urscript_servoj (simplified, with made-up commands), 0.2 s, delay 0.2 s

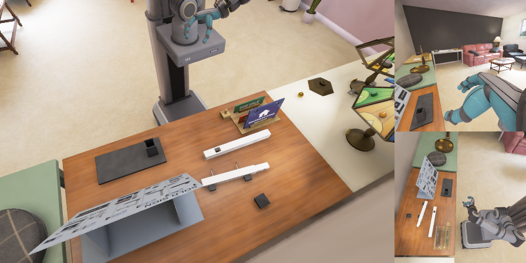R joints 87 -63 71 121 0 67 134, 367 -103 1099, 45 -59 -67, -76 -65 6, 53, tips 13 8 105, 18 72 106, 3 75 105. Torso joints 537. Base. Camera 954 -432 1515, -47 28 -84, 48 88 2
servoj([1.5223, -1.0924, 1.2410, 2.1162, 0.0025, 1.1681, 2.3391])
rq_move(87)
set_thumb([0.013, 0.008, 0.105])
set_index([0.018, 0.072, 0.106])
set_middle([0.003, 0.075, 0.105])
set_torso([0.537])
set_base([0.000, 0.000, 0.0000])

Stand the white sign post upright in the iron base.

servoj([1.5121, -0.8952, 1.1892, 2.0845, -0.0495, 0.9153, 2.1029])
rq_move(98)
set_index([0.018, 0.070, 0.106])
set_middle([0.003, 0.070, 0.105])
